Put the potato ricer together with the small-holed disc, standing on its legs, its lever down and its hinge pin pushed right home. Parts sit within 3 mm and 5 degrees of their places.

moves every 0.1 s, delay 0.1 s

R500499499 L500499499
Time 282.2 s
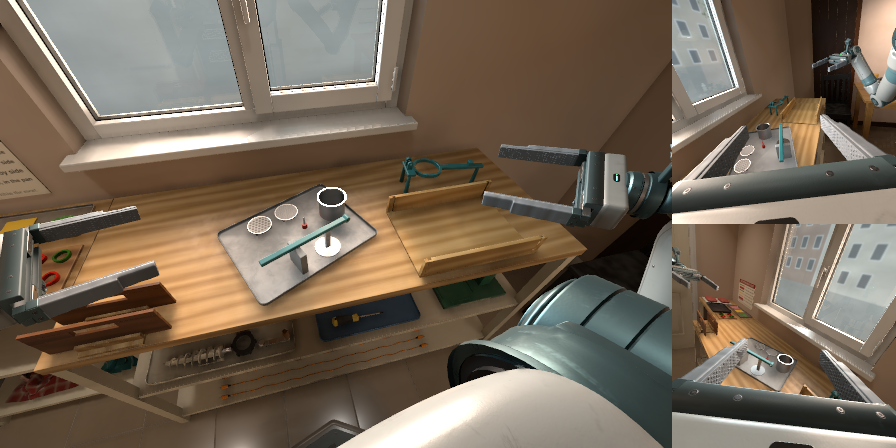C547 R573576355416518551549487586128e622633272 L428582319579518559560500420128e383635226

B497496500
B488486498
R502499498 L502499498 B478474497
B471465496
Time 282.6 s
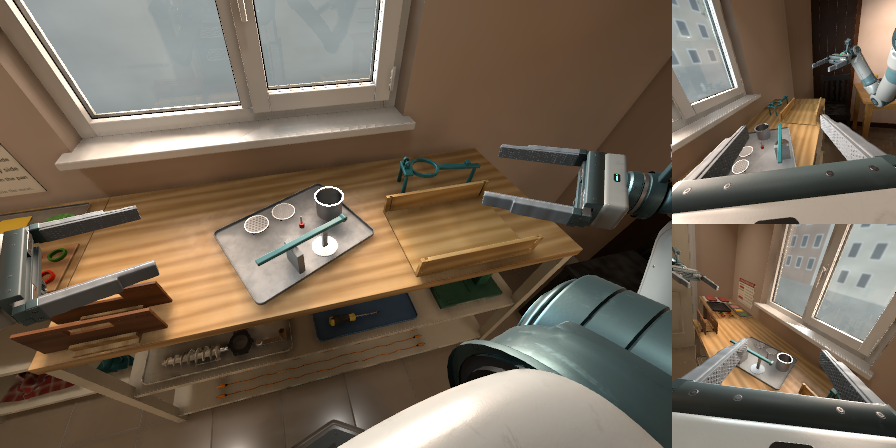C547 R574576354416519551549487586128e623633272 L428582319579518558559499420128e384634226

B468463496
B471467496
B480476497
B491489499
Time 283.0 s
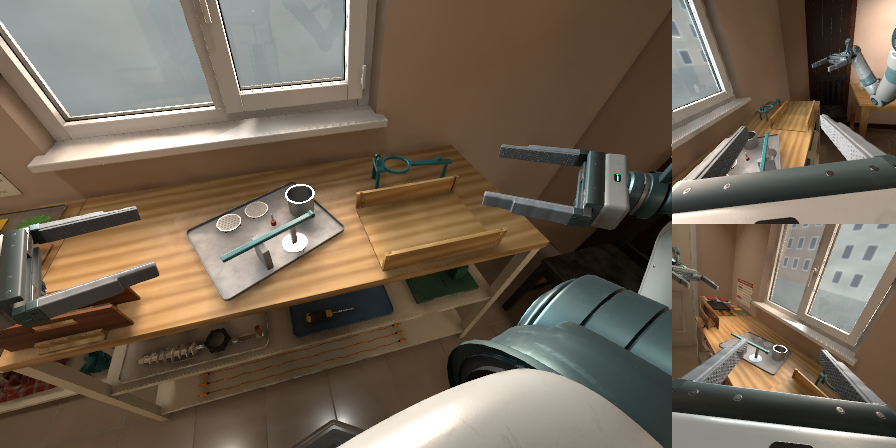C547 R573577355416517551549488586128e618633273 L427581319579519559560500420128e379635227

hold
hold
hold
hold
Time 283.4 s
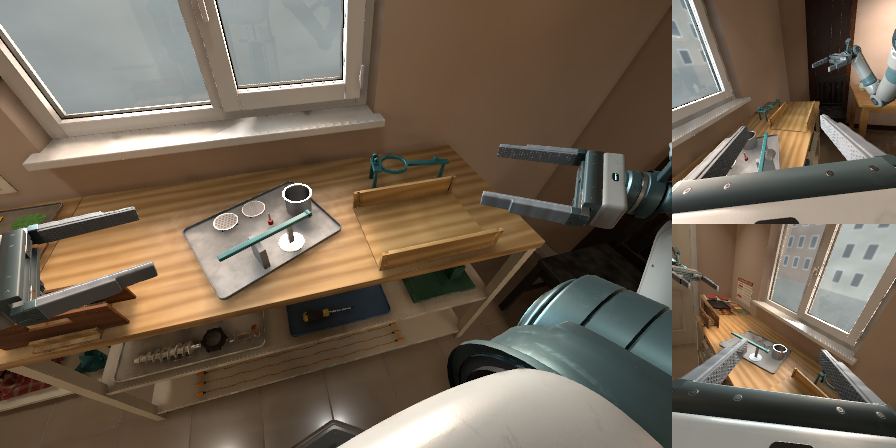C547 R573576355416518551549487586128e623633272 L427582319579518559560499420128e384635226

hold
hold
hold
hold
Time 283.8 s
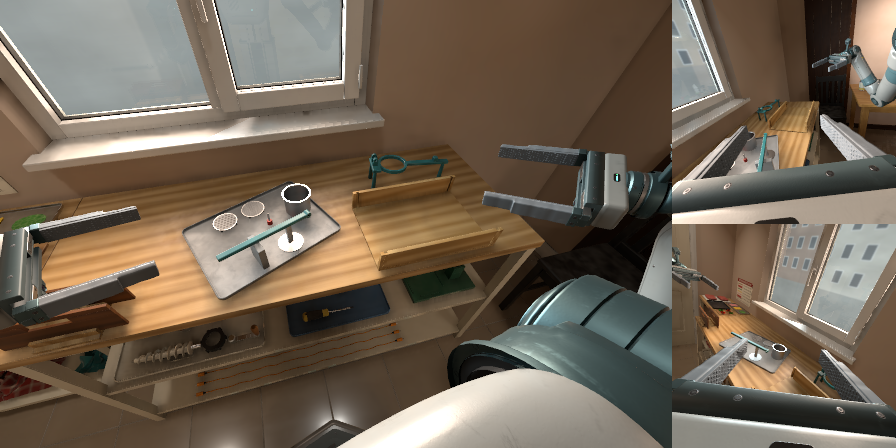C547 R573576355416518551549488586128e621633272 L427582319579518558560500420128e382635226

hold
hold
hold
R489504506499499499500 L500495496502503497500
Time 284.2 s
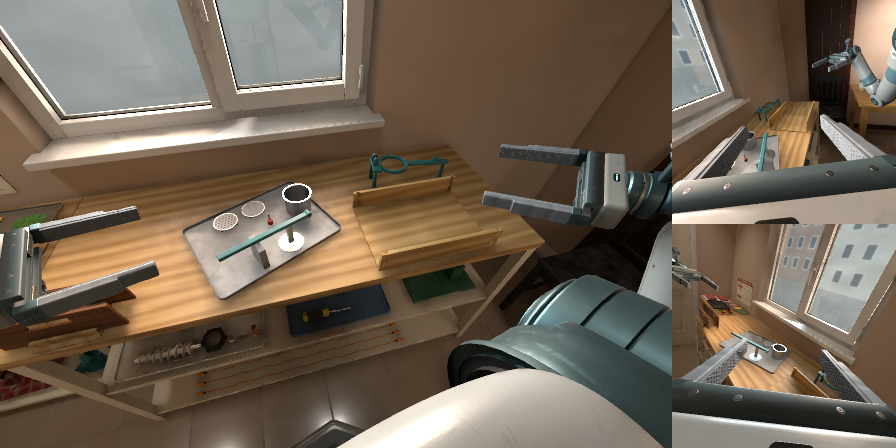C547 R573576355416518551549488586128e622633272 L428582319579518558560500420128e383635226

R477510514498498498500 L500491493504507493500
R463518524497497496500 L500487490506511489500
R455522530496496496500 L501484488507514487500
R450525533496496495500 L501482486507516485500
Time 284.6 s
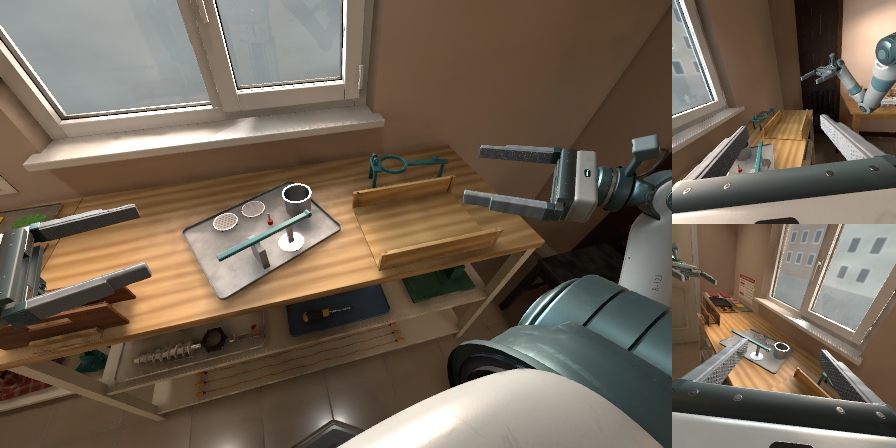C547 R565580360415522548546489588128e622633275 L428579317585509552552499415128e385636227

R449526534496496495500 L501481485508517484500
R448526534496496494500 L500482484507517484500
R448526534496496494497 L499483484507517483500
R448526534496496494500 L499485484505517483500
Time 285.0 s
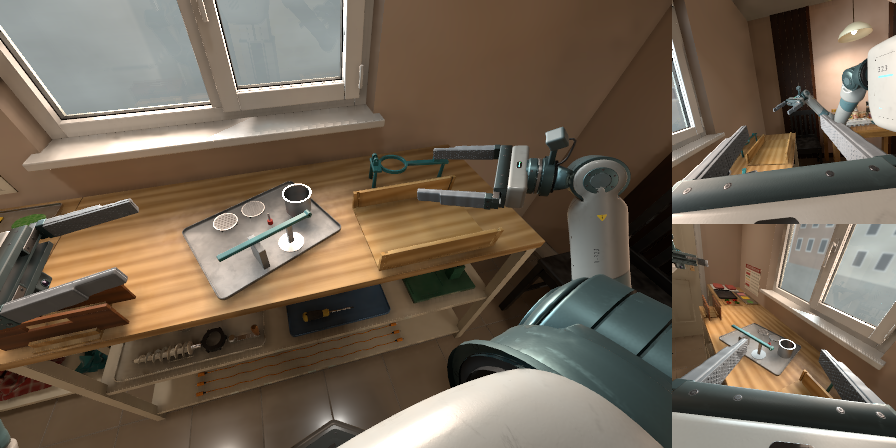C547 R547590372414529542541491591128e620632286 L428573312593489534534498406128e390638231

R448526534496496494495 L499486484504517483486
R448526534496496494500 L498487484504517483500
R448525534496496494500e481492547 L497488484503517483468
R448525534496496494500e476493548 L497489485502517482500
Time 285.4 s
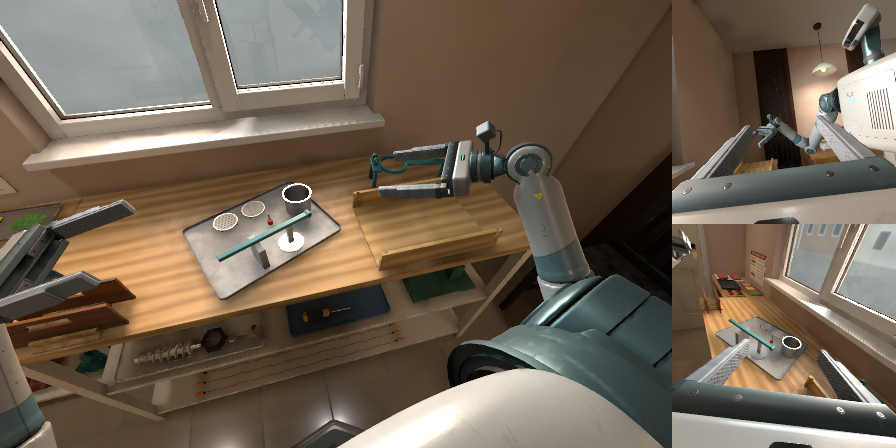C547 R529599384414537535535493593121e618628300 L428569307594468514514499401099e396640237

R448525535496496494500e471494548 L496490485501516482466
R448526535497496494500e467494547 L496492485500516482500
R448526535497496494500e462495545 L495492485499517483473
R448525534497496494500e457495544 L495494485498517483500
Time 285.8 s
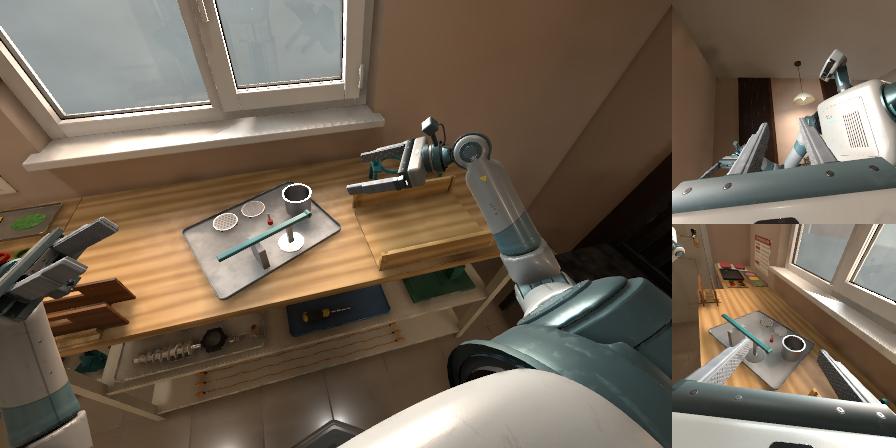C547 R511608396415545528529495595121e609626316 L427566302586449496495498400039e404643241

R448525534497496494500e453495542 L494495485498517483491
R448525534497496494500e449494541 L494497486497517483500
R448525535497496493500e447492539 L494497486496517483500
R447525535497496493500e444490538 L494498486495517483500
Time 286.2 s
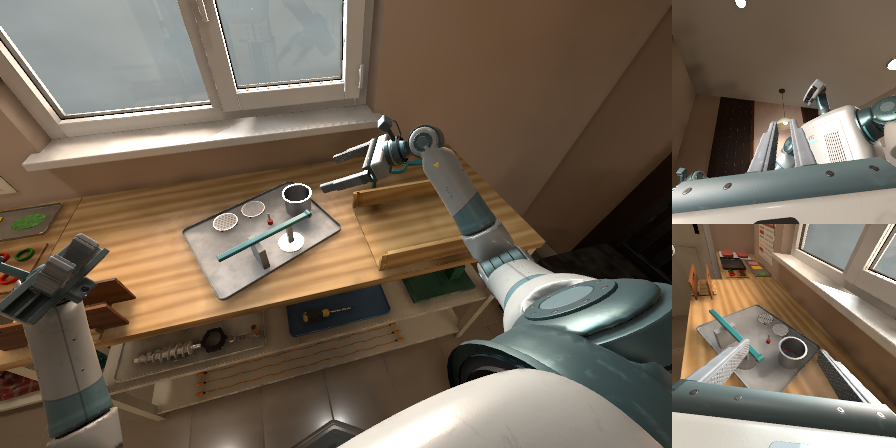C547 R494618408417551522524497597121e594624330 L425564298572433482474499403021e412645242

R448525534497496493500e443488535 L493500487494517483500
R451523532498497494500 L493501488493517484500
R456520528498497495500 L493503488492516484500
R465515522499498496500 L493504488491516485500
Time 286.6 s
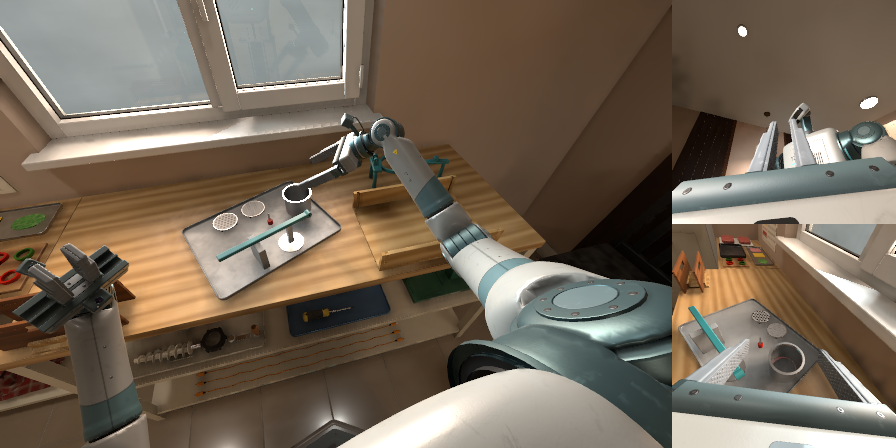C547 R477627420420558515518499598121e575620342 L423564294553419475455498411021e421649240

R474511516499498497500 L494505489491516485500
R485505509 L494506490490517485500
L494507491490517486500
L494509491489517486500
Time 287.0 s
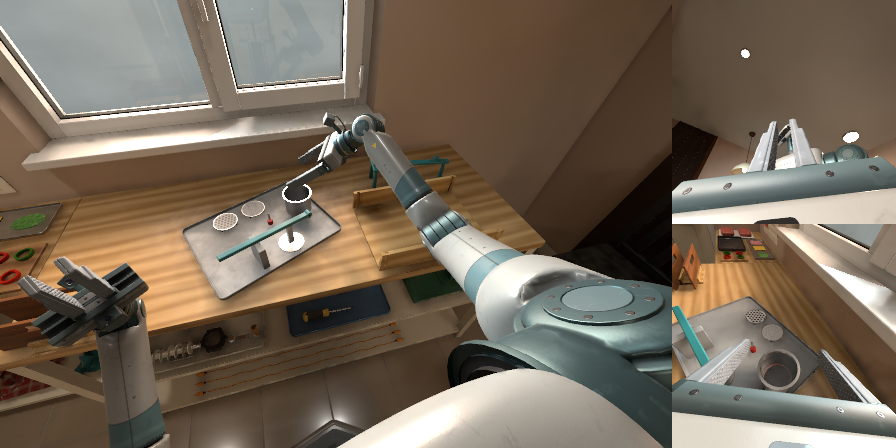C547 R469630425422561512516500599121e564616348 L421566291532408477438498421021e431654233

R499499499 L494510491488516487500
L493512491487516488500
L494513492487516489500
L494513493488516490500
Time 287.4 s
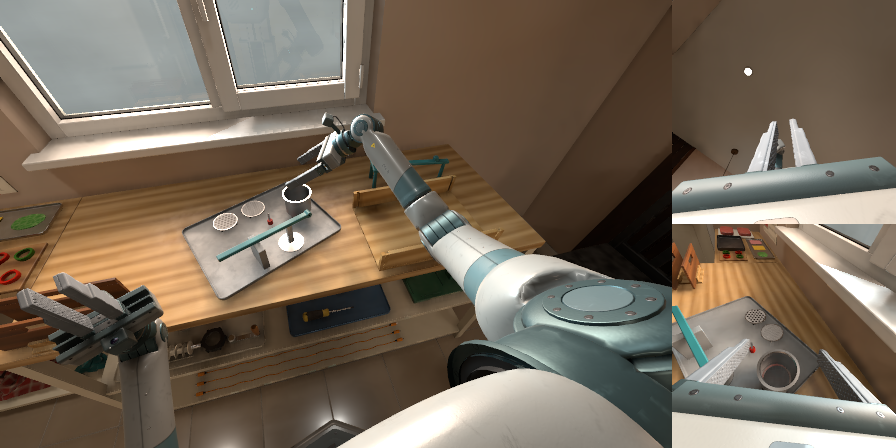C547 R468631425422561513516500599121e563616348 L419570288514402486424498435021e438657222

L495512494489514491500
L496510495491511492500
R500498499500500499500 L497507496493508494500
hold
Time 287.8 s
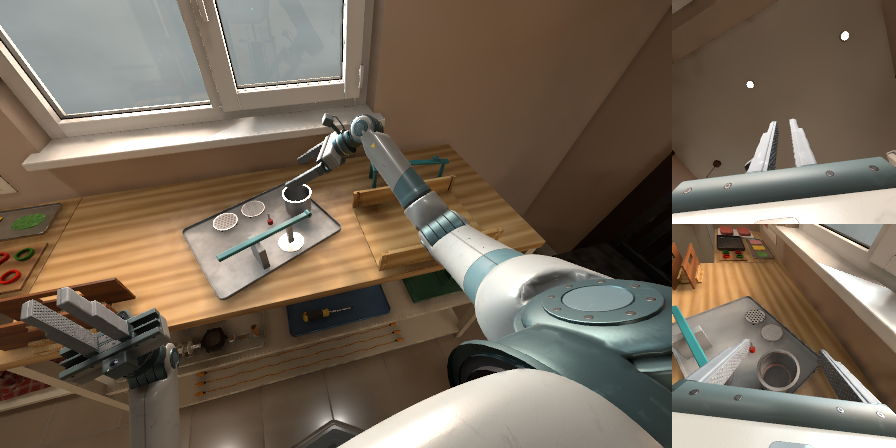C547 R468631426422561513516500599121e563616348 L417574287502400497415500448021e442659211

hold
hold
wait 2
R500498497 L500499497
R499497497 L499499496
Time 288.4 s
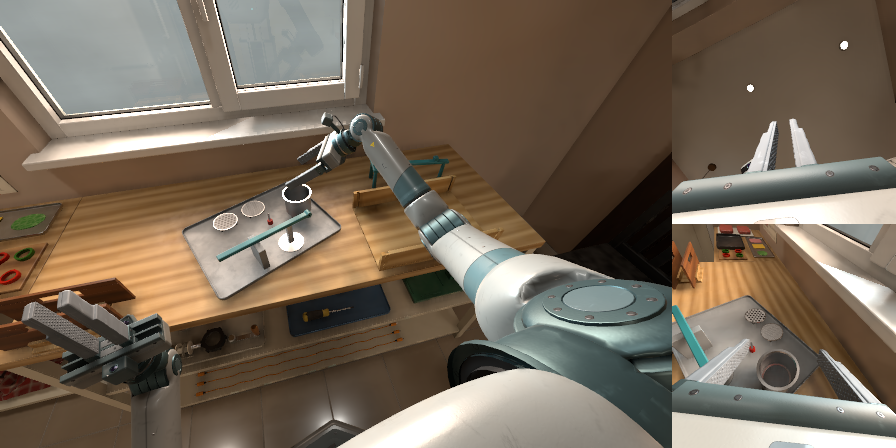C547 R468631426422562513516500599121e563616349 L417575287500400500413500450021e443659208

hold
hold
hold
R501510497
R502522496
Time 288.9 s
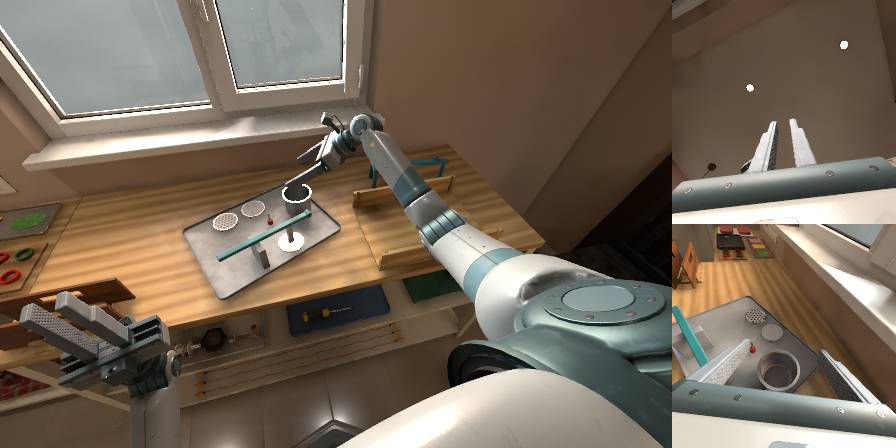C547 R468630425422562513516500599121e563616349 L417575286500400500413500450021e443659207

R500536496
R497541498e493515488
R494538499e489513490
R493531499
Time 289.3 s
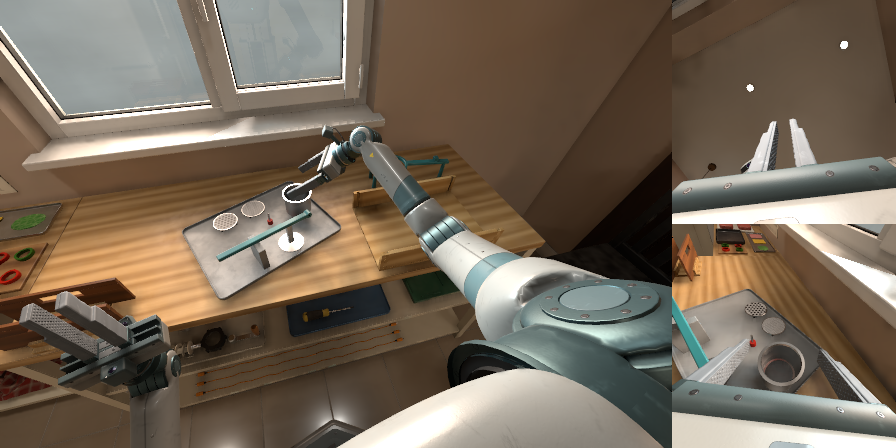C547 R468640425422562512516500599121e563619346 L417575286500400500413500450021e443659207

R493521499
R495514500
hold
hold
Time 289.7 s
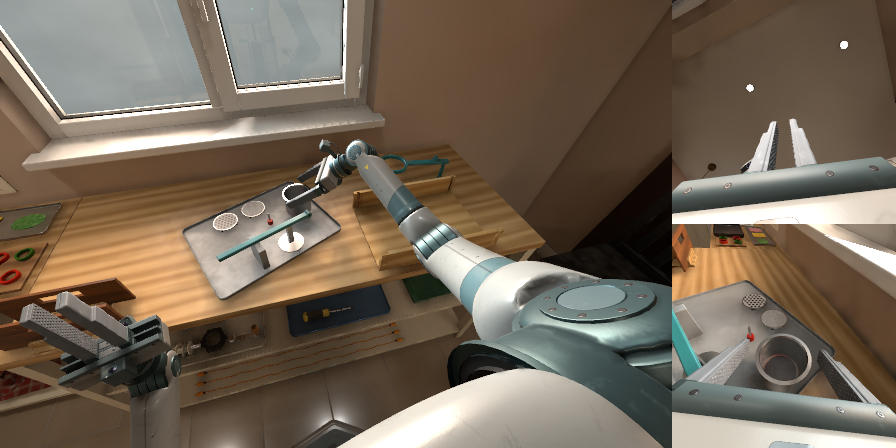C547 R466650425422562512516500599121e561622344 L417575286500400500413500450021e443659207

hold
R499499498500501500463
hold
hold
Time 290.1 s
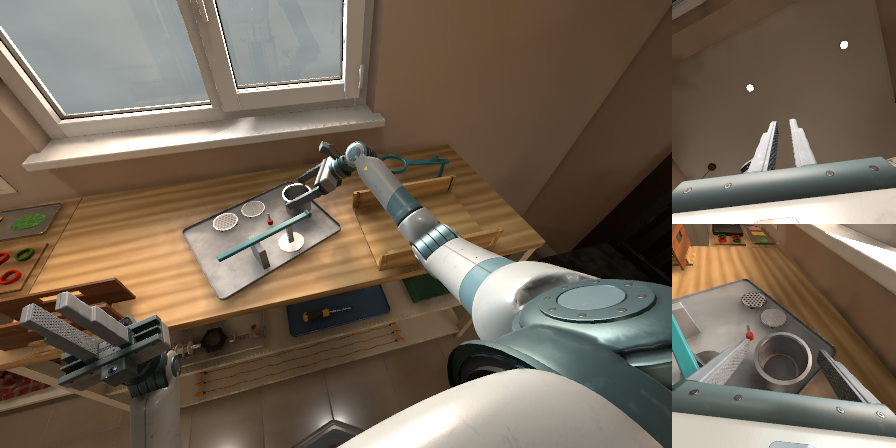C547 R466651425422562513516500599107e560622344 L417575286500400500413500450021e443659207

hold
R500499499
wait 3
L500499499
hold
hold
R500485499
R500469499
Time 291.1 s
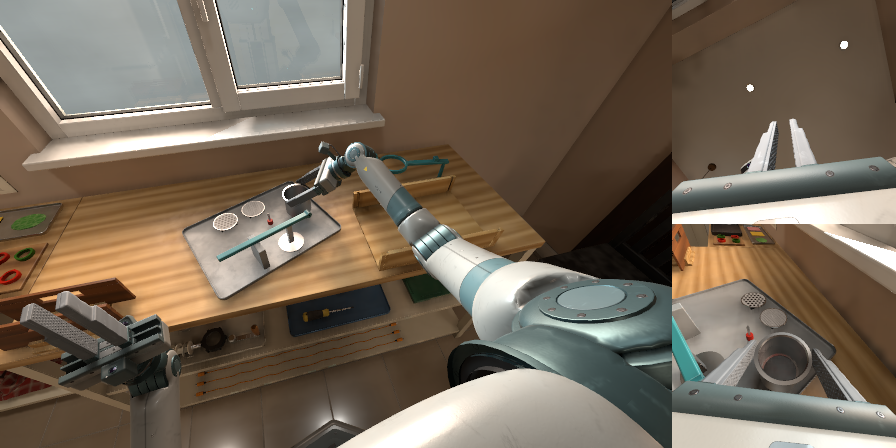C547 R466651425422562513517500599097e560623343 L417575286500400500413500450021e443659207

R500449499
R500437498501499500500e501480516
R500431498e499477518
R499429496e497475519
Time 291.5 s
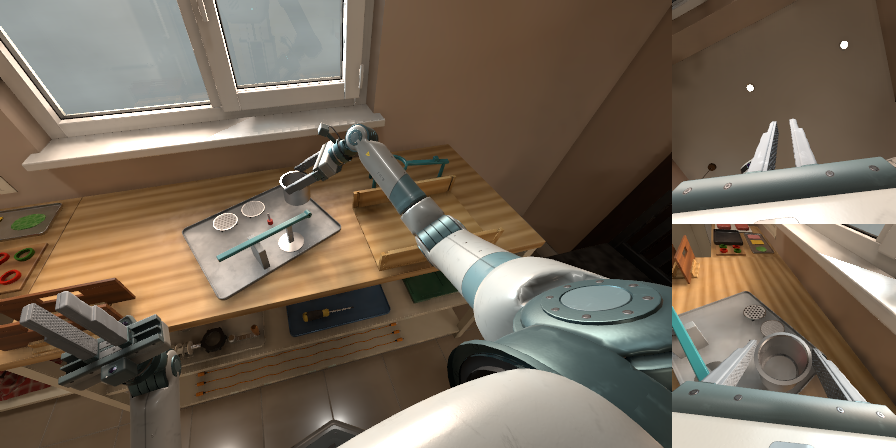C547 R466634425423562513517500599097e562618347 L417575286500400500413500450021e443659207

R497430491500499500500e497474518
R495431485500498500500e496475517
R491433475500496500500e494477515
R488436468500495501500e492479514
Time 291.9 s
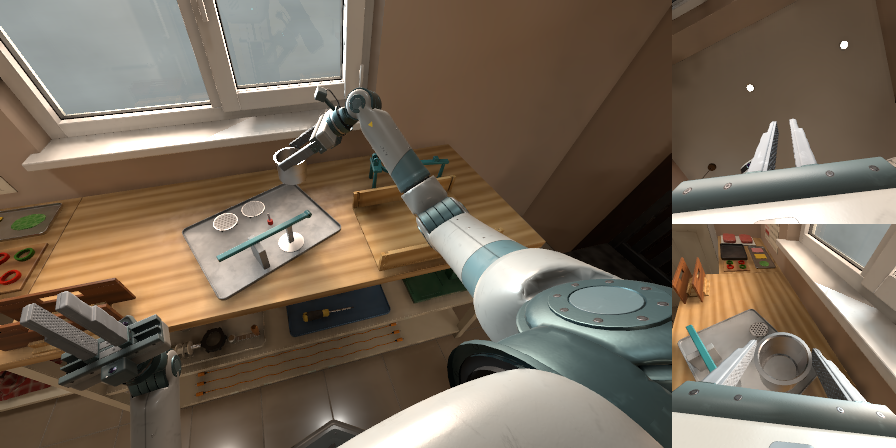C547 R465611422422562512516500599097e561610352 L417575286500400500413500450021e443659207

R486438464500495501500e490480513
R486440462500494500500e488478513
R486440461500494500500e485477513
R485441460500494500500
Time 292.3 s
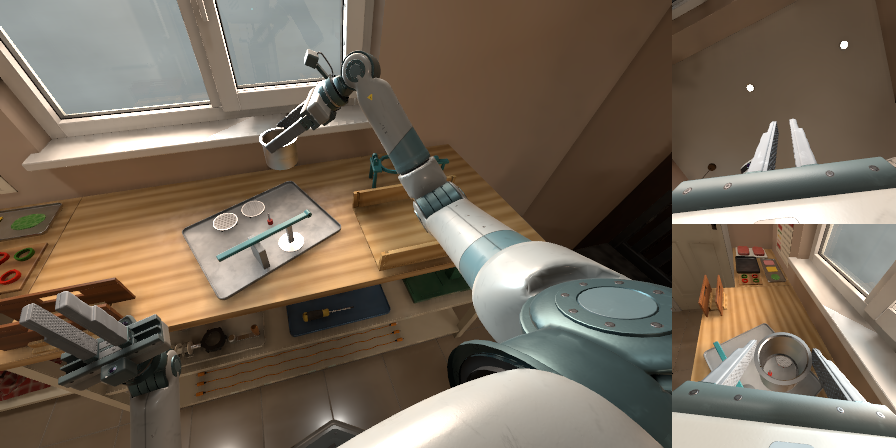C547 R460590411422562508510500600097e559603357 L417574286500400500413500450021e443659207

R484442458500494500500
R484443457500494500500
R484444455500493501500
R484446454500493501500e474473510
